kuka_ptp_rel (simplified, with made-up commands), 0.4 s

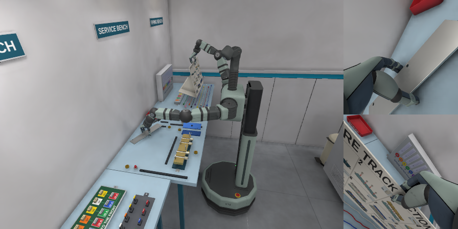R joints 165 22 -15 52 57 -81 -82, 419 -483 385, -25 0 -97, 97 0 -25, 0, tips 13 31 104, 18 41 105, 4 42 105, -11 41 102. L joints 89 29 94 38 57 -10 -105, 688 251 13, -2 -4 -100, -89 45 -1, 69, tips 12 2 104, 20 -80 105, 5 -80 105, -8 -34 55. Torso joints 672. Base. Camera 126 1380 842, 25 -84 -48, -96 -26 -6

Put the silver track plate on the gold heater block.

R: SET_ring({ring_x 0.0, ring_y -0.9, ring_z 0.0})
L: PTP_REL {A1 0.00, A2 0.03, A3 0.01, A4 0.05, A5 0.00, A6 0.02, A7 0.01}
L: GRIP(56.5)
L: SET_thumb({thumb_x 0.3, thumb_y -7.0, thumb_z 0.0})
L: SET_index({index_x -0.1, index_y 5.8, index_z -0.2})
L: SET_middle({middle_x -0.1, middle_y 6.5, middle_z -0.1})
